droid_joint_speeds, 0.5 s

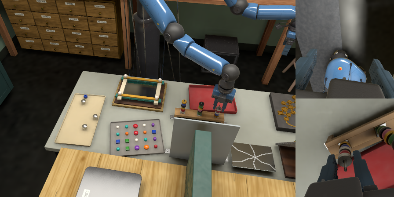R joints -14 45 43 -1 -88 70, 665 -80 123, 0 0 -100, -83 -56 0, 30. L joints 35 36 66 1 -102 0, 547 528 170, 0 0 -100, 57 -82 0, 94. Torso joints 826. Base. Camera 1187 -816 1078, -58 36 -73, 53 85 0

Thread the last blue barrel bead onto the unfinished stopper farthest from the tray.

[0.04, 0.00, 0.05, 0.00, -0.05, -0.04, 0.68, 0.00, 0.00, 0.00, 0.00, 0.00, 0.00, 0.00, 0.000, 0.000, 0.000, 0.000]
